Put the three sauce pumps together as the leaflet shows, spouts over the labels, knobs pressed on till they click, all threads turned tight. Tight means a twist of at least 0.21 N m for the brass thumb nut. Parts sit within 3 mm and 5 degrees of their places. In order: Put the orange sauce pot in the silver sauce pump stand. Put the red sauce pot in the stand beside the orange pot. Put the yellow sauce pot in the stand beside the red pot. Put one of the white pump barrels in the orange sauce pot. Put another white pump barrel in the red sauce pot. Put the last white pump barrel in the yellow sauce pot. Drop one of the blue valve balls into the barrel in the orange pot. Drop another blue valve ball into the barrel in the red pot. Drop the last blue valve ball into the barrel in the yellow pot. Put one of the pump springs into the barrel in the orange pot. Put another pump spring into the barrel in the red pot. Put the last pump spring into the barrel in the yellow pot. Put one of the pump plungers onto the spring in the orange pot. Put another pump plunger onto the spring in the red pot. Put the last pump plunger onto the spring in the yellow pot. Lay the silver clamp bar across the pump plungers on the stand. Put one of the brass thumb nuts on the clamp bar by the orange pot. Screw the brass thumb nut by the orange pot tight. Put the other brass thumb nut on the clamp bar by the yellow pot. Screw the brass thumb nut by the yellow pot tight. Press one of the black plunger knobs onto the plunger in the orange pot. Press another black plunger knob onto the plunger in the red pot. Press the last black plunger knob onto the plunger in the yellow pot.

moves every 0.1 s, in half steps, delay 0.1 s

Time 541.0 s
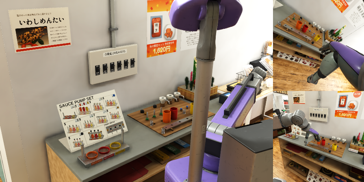C521 R655662633500600500462500593093t515490622i521603619m504605623r487605619l472601598e654619590

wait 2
Ri501500500r500493502l500498501
Ri502500500m501500500r500464501l501481507
Rm502500500r501442485l504457503
Rm502500500r503438464l509439482
Ri501500500r504460461l509451468
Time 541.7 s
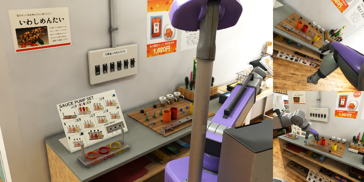C521 R655662633500600500462500593093t515490622i523603619m504605623r487584623l472591603e654619590

Rr503483471l507473470
Rr501497489l503492483
Rr500499495
Rr500499497 B502497500
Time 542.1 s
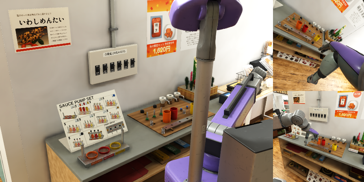C521 R655662633500600500462500593093t515490622i524603619m506605623r491532581l481533574e654619590

Rl501500499 B507491500
Rl501500499 B515482500
R502502504 B522473500
B528465500
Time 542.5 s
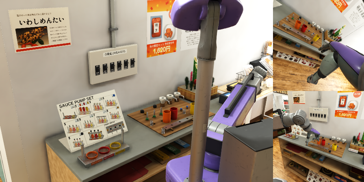C521 R657662637500600500462500593093t515490622i524603619m506605623r491531579l482532571e656619594

B534459500
B537454500
B540450500
B542448500
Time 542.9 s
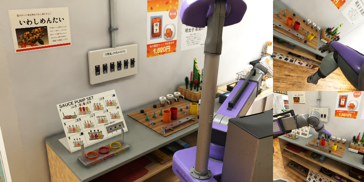C521 R668662657500600500462500593093t515490622i524603619m506605623r491531579l482532571e667619613

B543448500
B540451500
B537454500
B533459500
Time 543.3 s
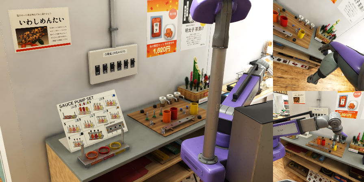C521 R681663682500600500462500593093t515490622i524603619m506605623r491531579l482532571e680619638

B528466500
B521474500
B514483500
B507492500
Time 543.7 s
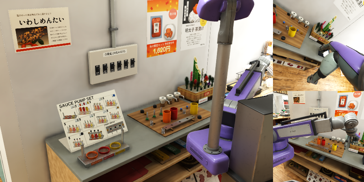C521 R691663699500600500462500593093t515490622i524603619m506605623r491531579l482532571e690619655

hold
hold
hold
hold
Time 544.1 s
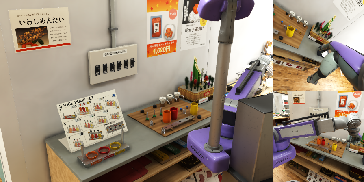C521 R692662701500600500462500593093t515490622i524603619m506605623r491531579l482532571e691619657

hold
hold
R476500501500498500500t500503500i500498501m500497500
R450502503t500506500i500495502m500494500
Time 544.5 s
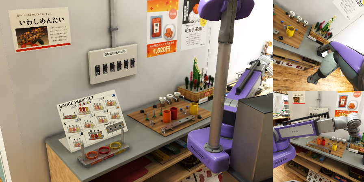C521 R692662701500600500462500593093t515490622i524603619m506605623r491531579l482532571e691619657

R419502507500494500500t500509500i500492502m500491500
R399502508500492500500t500511500i500490503m500489500
R385504509500488500500t500504500i500499500m500498500r500500499
R381504509500486500500t501522499i499489502m500488500r500499496l501500498
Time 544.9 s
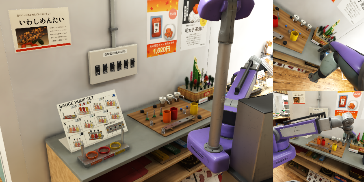C521 R675663702500600500458500591078t515501622i524594622m506594623r491531579l482532571e680619658

R379502511500482502500t500501500i500497501m500498500r500500499l501500500
R381502511500478502500t500501500i500496501m500496500l500500501
R379502509500474502500
R379502509500472502500
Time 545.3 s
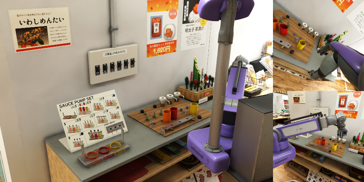C521 R652664704501600499447501585069t515506622i524590623m506590623r491531578l482532570e662620660

R377504507500470502500
R380506505502470502500
R380508501502470502500
R382510499500472502500
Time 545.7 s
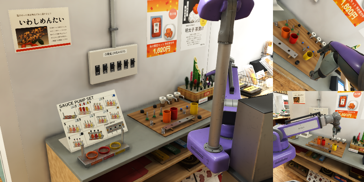C521 R628665706501600500432501573069t515505622i524590623m506590623r491531578l481532571e646621664

R380510495500472502500
R382508491500472502500
R383508485500472502500
R383512481500472502500
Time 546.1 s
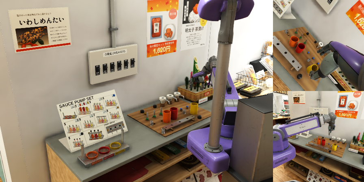C521 R605667704501600500419501558069t515505622i524590623m506590623r491532578l481532571e630623667

R383518479500472502500
R387524477500470502500
R387532477500470502500
R389538475500470502500
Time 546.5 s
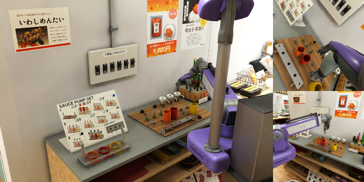C521 R582671700501600500409501542069t515505622i524590623m506590623r491532578l481532571e613625668

R391546476500470502500
R399548478500470502500
R415548483500474502500
R433544486500480502500
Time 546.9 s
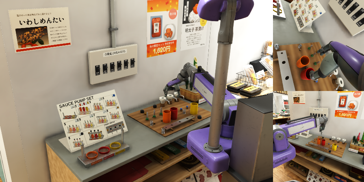C521 R561680696501600500403501523069t515505622i524590623m506590623r491532578l481532571e597632669

R460540492500488502500
R482534497
R496522498
R502508498500500502500
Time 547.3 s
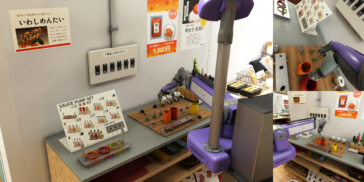C521 R553688694501600500401501515069t515505622i524590623m506590623r491532578l481532571e590639670

hold
hold
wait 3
R502496500
hold
